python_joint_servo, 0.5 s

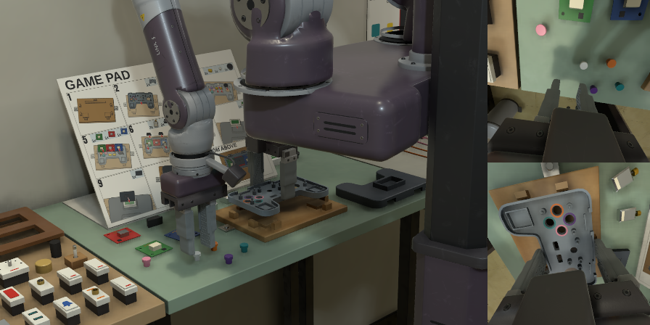R joints -20 23 70 87 22 0 -79, 299 -101 53, 0 0 -100, 98 -22 0, 79. L joints -7 39 49 113 0 -21 -6, 251 168 51, -1 0 -100, -22 -98 0, 29. Torso joints 801. Base. Camera -493 962 546, 60 -74 -32, -78 -62 -4
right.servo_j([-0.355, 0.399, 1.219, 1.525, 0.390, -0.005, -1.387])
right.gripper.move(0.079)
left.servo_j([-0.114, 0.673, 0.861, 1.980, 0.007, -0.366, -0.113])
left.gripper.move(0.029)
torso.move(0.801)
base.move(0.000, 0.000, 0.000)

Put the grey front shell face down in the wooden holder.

right.servo_j([-0.346, 0.399, 1.315, 1.408, 0.382, 0.025, -1.388])
right.gripper.move(0.071)
left.servo_j([-0.356, 0.664, 0.787, 1.932, 0.011, -0.243, 0.117])
base.move(0.000, 0.000, 0.001)
